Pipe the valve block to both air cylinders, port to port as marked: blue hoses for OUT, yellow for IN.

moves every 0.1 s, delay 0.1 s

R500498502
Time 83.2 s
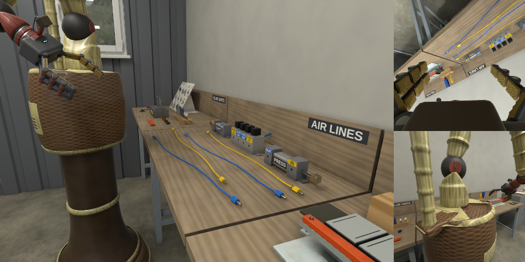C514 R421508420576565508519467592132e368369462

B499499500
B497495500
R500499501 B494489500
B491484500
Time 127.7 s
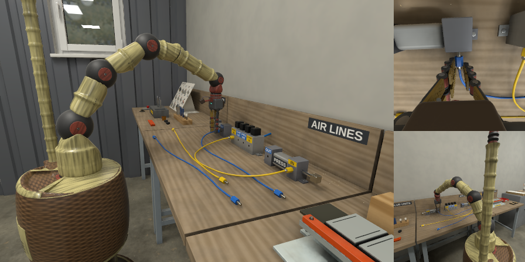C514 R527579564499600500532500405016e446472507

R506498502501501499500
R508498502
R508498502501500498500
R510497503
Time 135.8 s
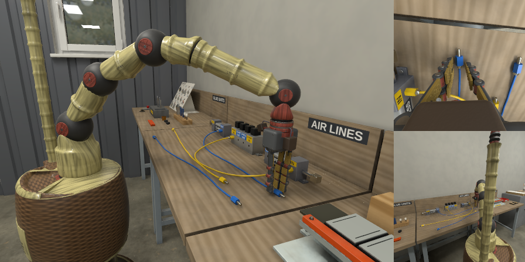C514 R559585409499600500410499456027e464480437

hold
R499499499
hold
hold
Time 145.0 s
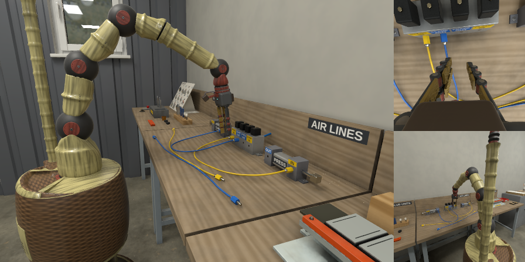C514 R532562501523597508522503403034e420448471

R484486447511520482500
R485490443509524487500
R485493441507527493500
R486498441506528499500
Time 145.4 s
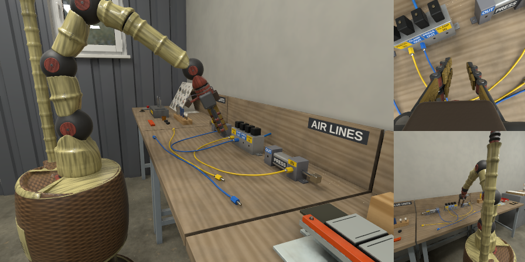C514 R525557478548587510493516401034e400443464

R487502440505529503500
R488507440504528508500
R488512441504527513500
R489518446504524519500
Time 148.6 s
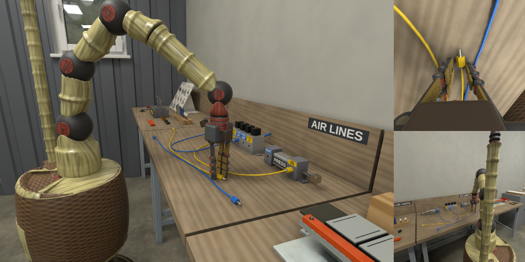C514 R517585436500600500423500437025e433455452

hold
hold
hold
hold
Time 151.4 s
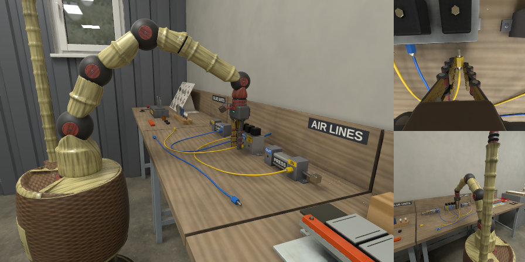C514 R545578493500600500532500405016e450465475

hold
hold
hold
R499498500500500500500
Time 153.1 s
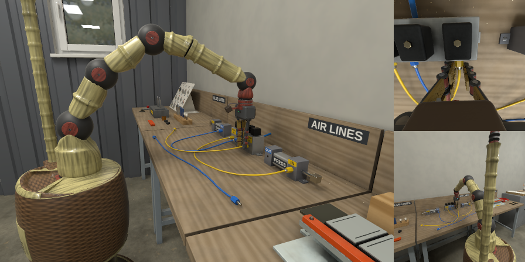C514 R552578496499600500533500406016e457470477

R511495505
R511495505
R510495504501500496500
hold
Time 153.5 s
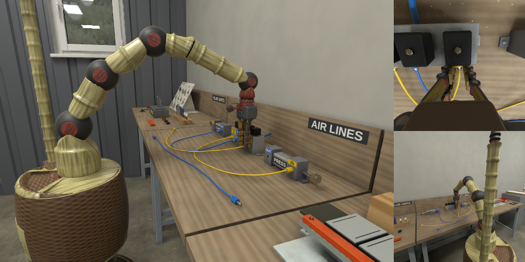C514 R553578496499600500533500406016e459471478

R506496503501500497500
R502497501500500499500
R498499500500500500500
R495500499500500501500
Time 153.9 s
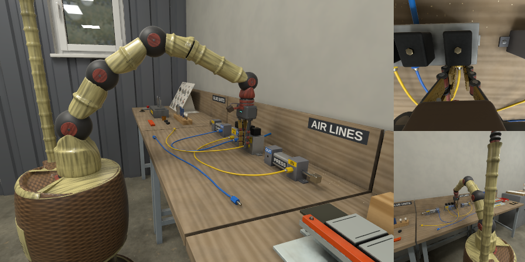C514 R553578496499600499533500406016e458470478

R494500499
hold
hold
R497497500500500500500
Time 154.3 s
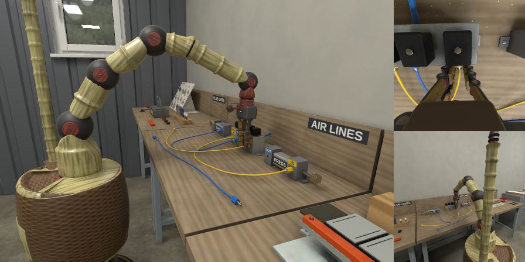C514 R553578496499600500533500406016e457470477

hold
hold
hold
R497497499500500500514
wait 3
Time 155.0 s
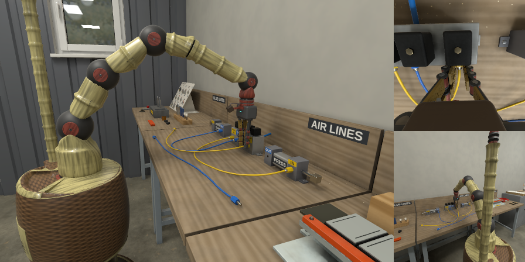C514 R553578496500600500533500406016e457469477

hold
hold
hold
hold
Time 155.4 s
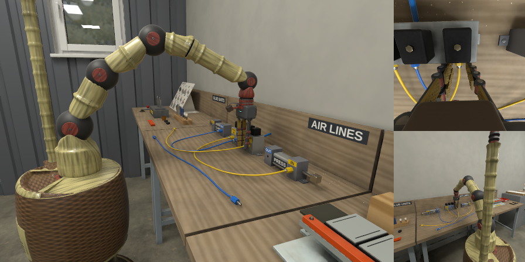C514 R553578496499600500533500406030e457469477

hold
hold
R495496500500500500504
R491494499500500501500
R483484502
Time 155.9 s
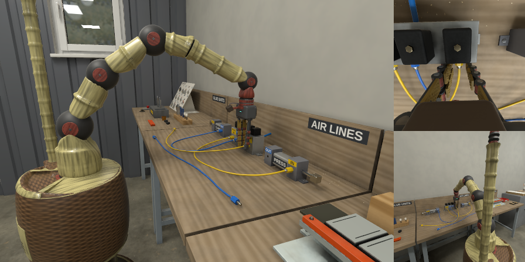C514 R552578496499600500533500406030e456468477

R475474507500499498500
R466468518501497493500
R458470528502496489500
R456474537503494485500
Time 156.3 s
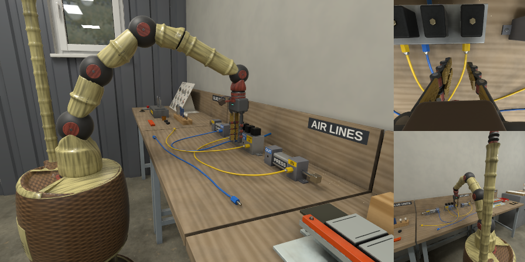C514 R541568501506600501536499407034e438456478

R457479541504491482500
R459484544504489481500
R460487545503488482500
R460490547503486485500
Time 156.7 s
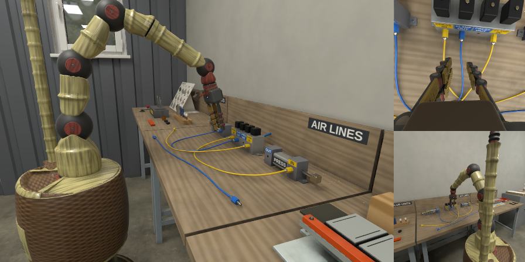C514 R523560520532594508547491412034e412445477

R460491548503483488500
R461493549503481493500
R461496549503481496500
R462498550503480499500
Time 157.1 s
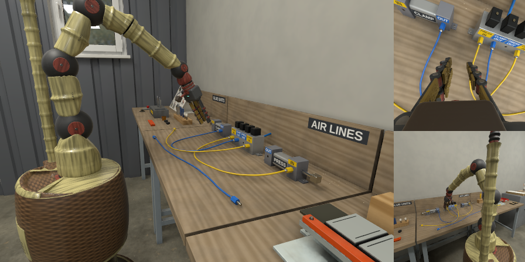C514 R506557541544588520565485426034e400443476

R461499550502480501500
R462500550500480503500
R462502551499479504500
R463504551496480506500
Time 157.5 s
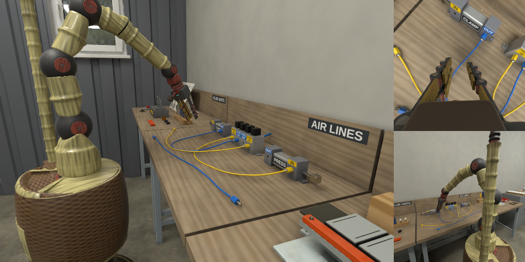C514 R489557563535588532584486448034e399443480

R463507550492482507500
R464510550488484508500
R465513548485485509500
R468517543484487510500
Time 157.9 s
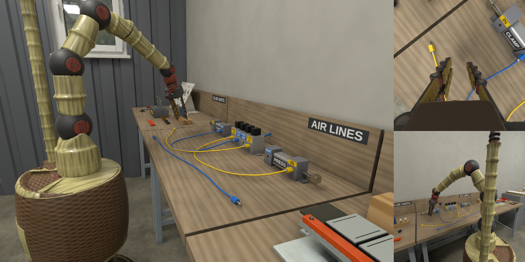C514 R474561585519595526595489472034e406448496

R473520535484490510500
R481520524486492509500
R489518513488494508500
R495512504493496506500
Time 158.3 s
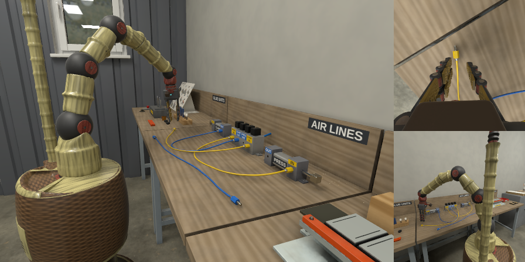C514 R464570599503600505599497488034e413458515

R499505500497498503500
R500499498
hold
hold
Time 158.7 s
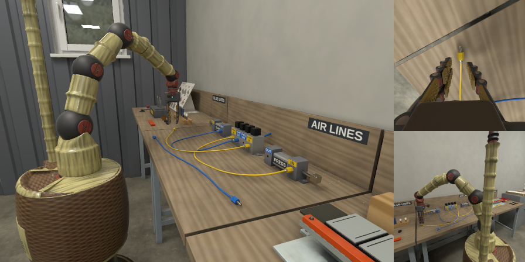C514 R463573600499600500600501490034e414459517

hold
R500499499
hold
R501499498
hold
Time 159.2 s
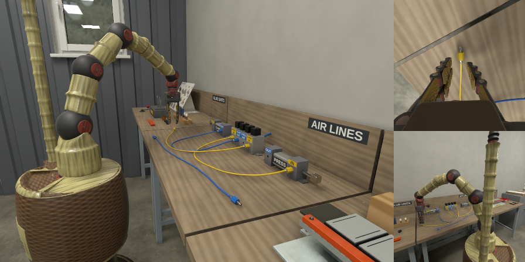C514 R463573600499600500600501490034e415459518

hold
R500498498
hold
R500499498500500500493
R500504498
R501510498
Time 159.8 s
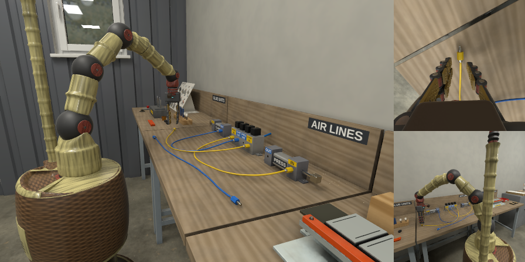C514 R463573600499600500600501490034e415460518

R501515498
R501519498500500499500
R501518498
R500515498
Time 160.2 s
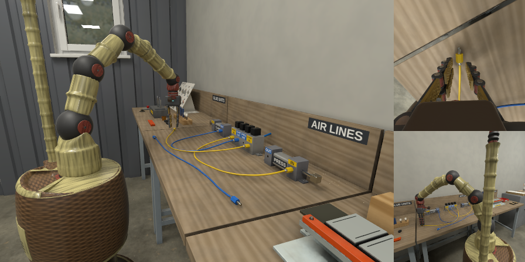C514 R464581599500600499600500490027e416462520

R500509498
R499504498501500500473
R500500499
R500498500
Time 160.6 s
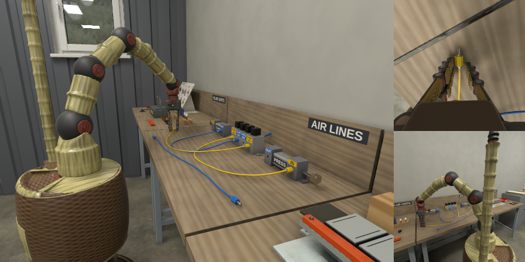C514 R464585599500600500600500490020e417463521

hold
hold
hold
hold
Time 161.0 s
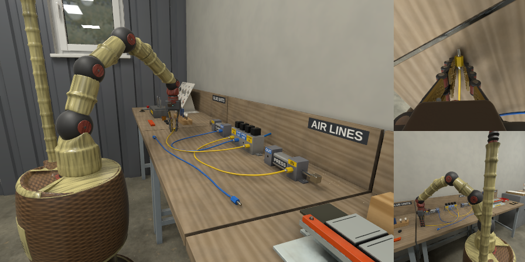C514 R464585600500600500600500490017e417463521

hold
R500496499
R501493499
R503486498502501499500
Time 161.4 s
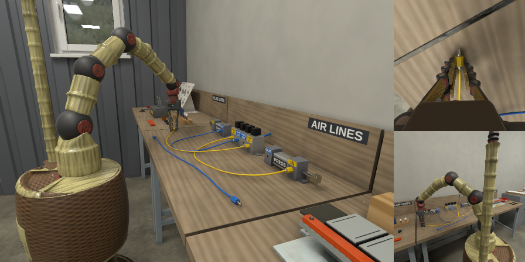C514 R464585600500600500600500490016e417463521

R507479497504503497500
R516474496510508495500
R524475495516513492500
R531480494518518492500
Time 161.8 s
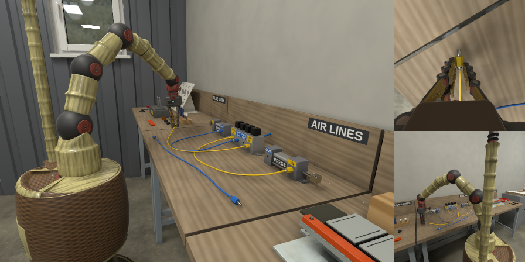C514 R469576599506599510598496482016e414457511

R535485494517522494500
R537490495514526498500
R537495495510529501500
R537497495507529504500
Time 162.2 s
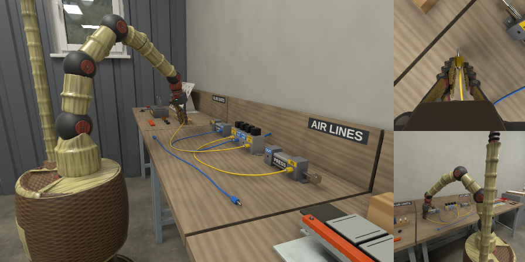C514 R484571597520594528585498448016e415454505

R537500495504529506500
R536504494499528509500
R535507495494526512500
R532509497490522515500
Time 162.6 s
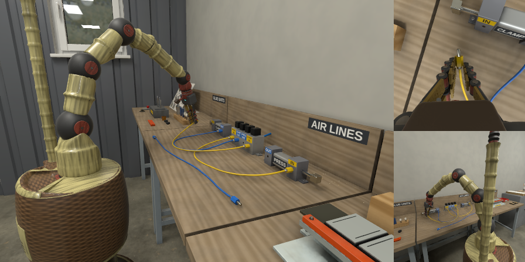C514 R500573595519596521556507417016e426461511

R527510499488517515500
R519509499489512512500
R512507499492507508500
R506503499496503503500
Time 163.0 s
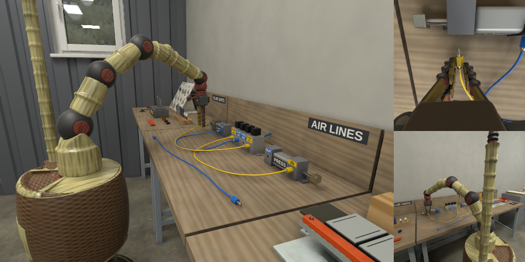C514 R510578595502600502534501406016e440475522

R502500499499501501500
hold
hold
hold
